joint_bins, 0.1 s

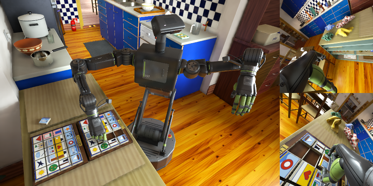R joints 86 49 -95 95 88 -46 -2, 539 -163 39, 0 -1 -100, 68 74 -1, 27, tips 17 18 107, 16 76 108, 6 45 63, -10 42 56, -22 42 51. L joints 51 108 -15 115 106 -83 19, 327 431 311, 0 0 -100, -100 0 0, 96, tips 15 12 123, 21 -106 124, 4 -106 125, -13 -107 122, -28 -104 102. Torso joints 329. Base. Camera 1016 185 813, -75 -23 -62, -32 95 4

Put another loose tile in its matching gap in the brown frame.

128 129 128 128 128 128 128 31 128 128 128 128 128 128 128 128 128 128 128 128 128 128 128 128 128 128 128 128 128 128 255 128 128 128 128 128 128 128 128 128 128 128 128 128 128 128 128 128 128 128
